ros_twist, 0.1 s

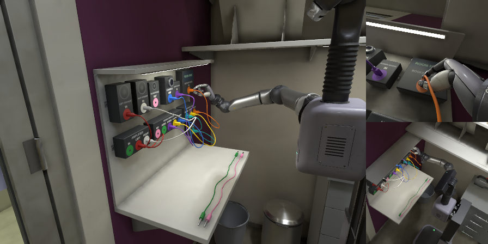R 618 -352 347, 77 63 3, 11 -19 98, 0, tips 13 31 104, 13 49 105, 5 36 57, -8 35 50. Base. Camera 168 723 534, 42 -86 -30, -90 -43 -4

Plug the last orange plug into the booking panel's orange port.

twist: {linear: {x: 0.000, y: 0.000, z: 0.000}, angular: {x: 0.00, y: 0.00, z: 0.00}}
gripper: {position: 0.014}
thumb: {thumb_x: 0.000, thumb_y: 0.000, thumb_z: 0.000}
index: {index_x: -0.001, index_y: 0.021, index_z: 0.006}
middle: {middle_x: 0.000, middle_y: 0.000, middle_z: 0.000}
ring: {ring_x: 0.000, ring_y: -0.011, ring_z: 0.009}
cmd_vel: {linear: {x: 0.000, y: 0.000}, angular: {z: 0.00}}
